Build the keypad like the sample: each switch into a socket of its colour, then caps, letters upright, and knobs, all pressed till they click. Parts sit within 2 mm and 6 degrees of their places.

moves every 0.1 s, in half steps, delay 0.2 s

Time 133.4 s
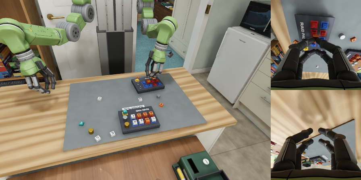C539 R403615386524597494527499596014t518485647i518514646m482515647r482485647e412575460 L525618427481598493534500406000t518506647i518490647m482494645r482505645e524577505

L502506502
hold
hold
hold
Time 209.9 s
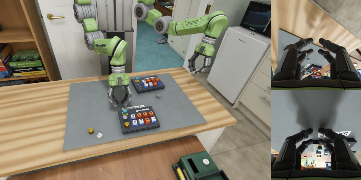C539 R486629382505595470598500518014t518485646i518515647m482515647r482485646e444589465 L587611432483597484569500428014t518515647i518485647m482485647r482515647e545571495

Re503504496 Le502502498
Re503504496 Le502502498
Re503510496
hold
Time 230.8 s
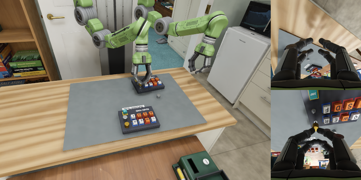C539 R512617409506595470598500519004t519491646i518511646m482506646r482496646e454589474 L587611432483597484569500428014t518515647i518485647m482485647r482515647e545572494

hold
R500504502500500502500
R500510502501500504500
R500510502501500504500
R500508502
R500508502
R497510504
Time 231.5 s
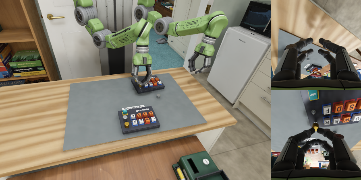C539 R512619409503595470598503519004t519491646i518510646m482506646r482496646e455588474 L587611432483597484569500428014t518515647i518485647m482485647r482515647e545572494

R497510504
R498510502
hold
hold
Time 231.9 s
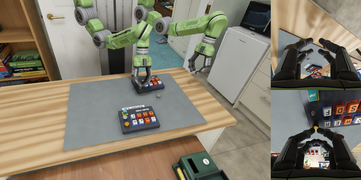C539 R512621409503595470598503519004t518491646i518510646m482506646r482496646e454589474 L587611432483597484569500428014t518515647i518485647m482485647r482515647e545572494

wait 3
R495506503t500519489i500472484m500472483r500528482
R495514505t500521489i500471483m500471482r500530481
R492522509t500521488i500470482r500530480
R490530510
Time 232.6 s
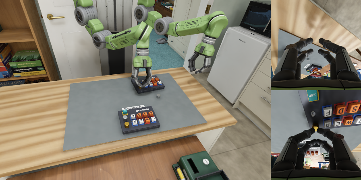C539 R512622409504595470598502519004t518491646i518511646m482506646r482496646e454590474 L587611432483597484569500428014t518515647i518485647m482485647r482515647e545572494

R490534510
R488536510502500502500
R488536512
R490534510
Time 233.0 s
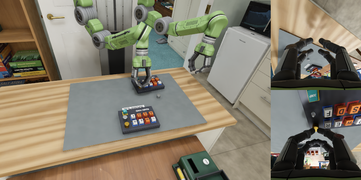C539 R512622409504595469598502519004t518491645i518511646m482506646r482496646e453590475 L587611432483597484569500428014t518515647i518485647m482485647r482515647e545572494

R493524507
R497514504
R498506502
R500500502
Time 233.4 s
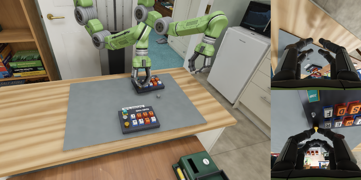C539 R512622409504595469598502519004t518491645i518511646m482506646r482496646e454590475 L587611432483597484569500428014t518515647i518485647m482485647r482515647e545572494

R500498502
hold
hold
Rt500518491i500473485m500474484r500526483
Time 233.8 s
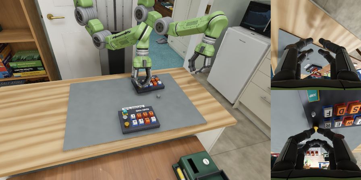C539 R512622409503595470598503519004t518491646i518511646m482506646r482496646e454590474 L587611432483597484569500428014t518515647i518485647m482485647r482515647e545572494

Rt500508496i500485493m500487493r500512493
Rt500497500i500500499m500504499r500494499
Rt500493501i500506501m500510501r500487501
Rt500492501i500507501
Rt500492501
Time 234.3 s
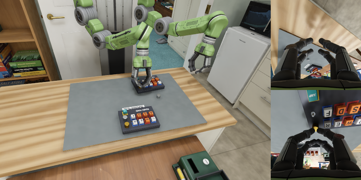C539 R512622409503595470598503519006t518489646i518511645m482509645r482492645e454590475 L587611432483597484569500428014t518515647i518485647m482485647r482515647e545572494

Rt500497500i500502500
Rt500501500r500499500
hold
Rt500501500
R500490500
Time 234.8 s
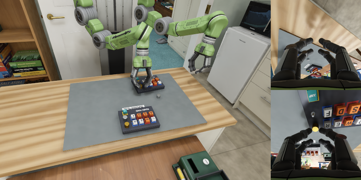C539 R512622409503595470598503519017t518483646i518516646m482516647r482484647e454590475 L587611432483597484569500428014t518515647i518485647m482485647r482515647e545572494

R502478498
R520476490
R550486473500500498500
R570500465501500496500
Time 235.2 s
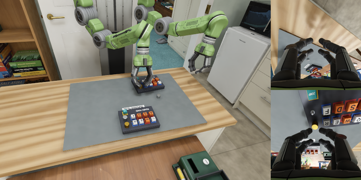C539 R514619408503595470598503519017t518483646i518516646m482516647r482484647e457588473 L587611432483597484569500428014t518515647i518485647m482485647r482515647e545572494

R577510462
R568518466499500496500
R554522474
R536526483
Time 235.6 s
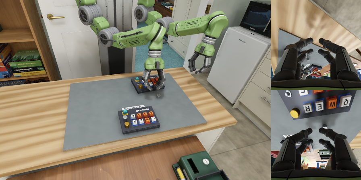C539 R530621400504595470598501519017t518483646i518516646m482516647r482484647e468581465 L587611432483597484569500428014t518515647i518485647m482485647r482515647e545572494

R518526491
R505524497
R500518502
R498508502
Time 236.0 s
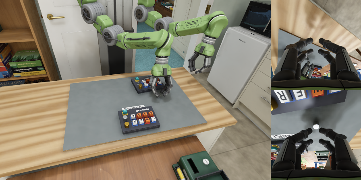C539 R535627397505595470598501519017t518483646i518516646m482516647r482484647e471579463 L587611432483597484569500428014t518515647i518485647m482485647r482515647e545572494

hold
hold
hold
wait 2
Rt500505500i500496500m500495500r500505500
